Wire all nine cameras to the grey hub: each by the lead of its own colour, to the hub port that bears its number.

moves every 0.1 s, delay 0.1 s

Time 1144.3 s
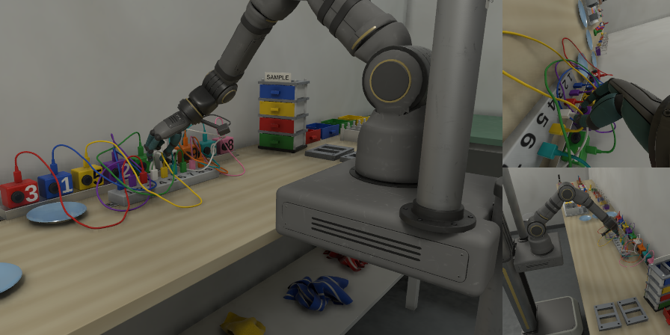C515 R448558495459587529429490430009t513524605i513554605m505536562e525468463

R490446483501494496500
R478449483502494496500
R464459485502495496500
R453471486502496497500
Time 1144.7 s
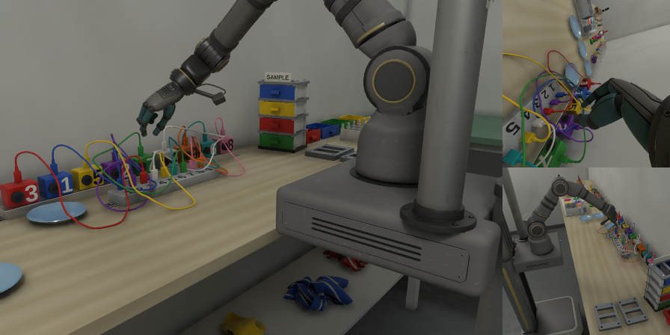C515 R445542490461588527434494425008t513525605i513554605m505536562e529460455

R446488488503497498500
R443502489503498499500
R444517492503498500500
R447527496503499501500
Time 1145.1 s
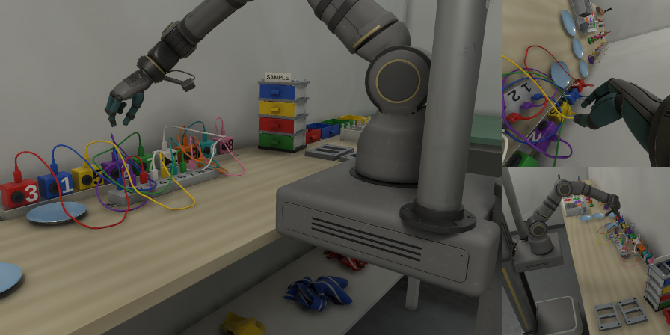C515 R429538486463588529436498423008t513525605i513554605m505536562e522465453

R455534501503500502500
R463537506503500502500
R473534508
R481529509
